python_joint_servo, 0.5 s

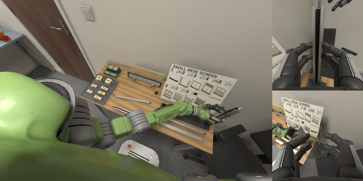R joints 64 -3 84 41 113 -145 82, 445 -506 1104, 68 36 -64, 47 -88 0, 37, tips 18 -27 146, 18 26 147, -18 26 147, -18 -26 147. L joints -42 9 45 21 122 -43 -14, 485 -365 946, 23 -97 1, -97 -23 0, 19, tips 19 17 146, 18 -17 146, -18 -18 146, -18 17 146. Torso joints 708. Base. Camera 96 24 1540, 49 21 -85, 40 -92 0
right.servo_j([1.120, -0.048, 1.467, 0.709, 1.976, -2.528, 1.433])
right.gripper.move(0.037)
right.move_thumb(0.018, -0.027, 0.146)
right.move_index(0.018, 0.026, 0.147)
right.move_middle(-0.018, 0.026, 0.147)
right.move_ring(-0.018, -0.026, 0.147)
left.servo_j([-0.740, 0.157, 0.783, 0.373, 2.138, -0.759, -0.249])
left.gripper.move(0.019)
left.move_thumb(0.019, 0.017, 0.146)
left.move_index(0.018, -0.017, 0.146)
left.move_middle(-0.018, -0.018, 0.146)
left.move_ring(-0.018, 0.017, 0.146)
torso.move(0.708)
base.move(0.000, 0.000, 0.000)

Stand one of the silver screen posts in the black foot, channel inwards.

right.servo_j([1.121, -0.050, 1.469, 0.709, 1.978, -2.529, 1.434])
left.servo_j([-0.740, 0.262, 0.593, 0.374, 2.247, -0.799, -0.363])
left.gripper.move(0.004)
left.move_thumb(0.019, -0.004, 0.136)
left.move_index(0.018, 0.010, 0.134)
left.move_middle(-0.018, 0.009, 0.134)
left.move_ring(-0.018, -0.012, 0.131)
